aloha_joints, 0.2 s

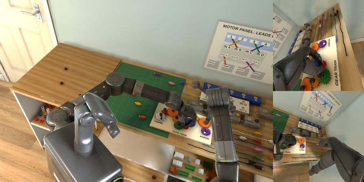R joints 122 41 -72 88 -102 98 -136, 565 -217 324, 0 0 -100, 100 0 0, 96, tips 15 -12 123, 21 106 124, 4 106 125, -13 107 122, -28 104 102. L joints 103 8 -97 69 76 -53 34, 633 -77 51, 0 0 -100, -83 56 0, 21, tips 15 -28 125, 24 -64 126, 6 -65 125, -10 -40 66, -22 -39 59. Torso joints 179. Base. Camera -91 -409 1058, 48 50 -72, 75 -66 4
[1.803, 0.134, -1.688, 1.196, 1.321, -0.927, 0.594, 0.22, 0.015, -0.028, 0.125, 0.024, -0.064, 0.126, 0.006, -0.065, 0.125, -0.010, -0.040, 0.066, -0.022, -0.039, 0.059, 2.123, 0.720, -1.249, 1.531, -1.774, 1.707, -2.375, 1.00, 0.015, -0.012, 0.123, 0.021, 0.106, 0.124, 0.004, 0.106, 0.125, -0.013, 0.107, 0.122, -0.028, 0.104, 0.102, 0.179, 0.000, 0.000, 0.000]

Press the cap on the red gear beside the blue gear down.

[1.797, 0.132, -1.690, 1.191, 1.319, -0.926, 0.591, 0.22, 0.015, -0.029, 0.125, 0.024, -0.064, 0.126, 0.006, -0.065, 0.125, -0.010, -0.040, 0.066, -0.021, -0.039, 0.059, 2.124, 0.720, -1.249, 1.532, -1.774, 1.707, -2.374, 1.00, 0.015, -0.012, 0.123, 0.021, 0.106, 0.124, 0.004, 0.106, 0.125, -0.013, 0.107, 0.122, -0.028, 0.104, 0.102, 0.179, 0.000, 0.000, 0.000]
